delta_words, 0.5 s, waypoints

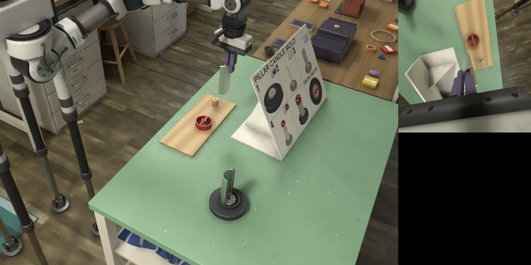R 119 693 1055, 0 100 0, -82 0 57, 5. Camera 935, 2 68 73, 100 -3 0

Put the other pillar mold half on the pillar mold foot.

R right 6 up 37 near 112 ccw 1 close 5
